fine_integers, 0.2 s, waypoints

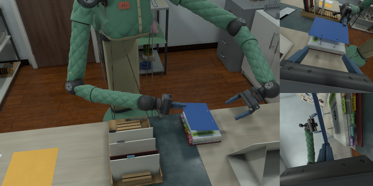R 706 77 112, 35 93 -15, -4 -15 -99, 1. L 856 283 127, -23 -81 -54, -96 27 0, 110. Base. Camera 1575 -504 1012, -74 28 -62, 38 92 -3
70557,7737,11164,-17035,2928,-2754,97,85648,28296,12710,13567,-17802,7370,11000,0,0,0

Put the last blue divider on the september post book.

71198,9562,10380,-17027,2919,-2763,32,85672,28254,12697,13572,-17809,7364,11000,-76,-46,6
